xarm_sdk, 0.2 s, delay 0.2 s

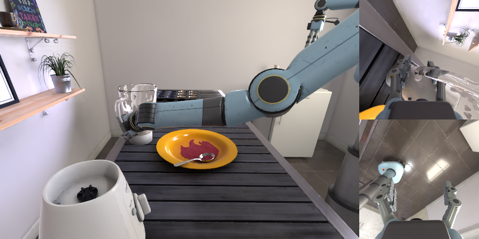R 369 -586 374, 0 0 -100, 0 -100 0, 104. L 688 524 78, 88 -9 -47, 48 9 87, 42. Camera 68 848 374, 65 -66 -36, -71 -71 1
right.set_servo_cartesian([369.3, -585.7, 373.9, 180.0, 0.0, 0.0])
right.set_gripper_position(850)
left.set_servo_cartesian([687.7, 523.6, 78.0, 118.3, 7.2, 87.8])
left.set_gripper_position(341)

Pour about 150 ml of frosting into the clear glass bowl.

right.set_servo_cartesian([369.2, -585.6, 374.1, 180.0, 0.0, 0.0])
left.set_servo_cartesian([688.2, 524.2, 77.5, 118.4, 7.1, 88.0])
left.set_gripper_position(14)
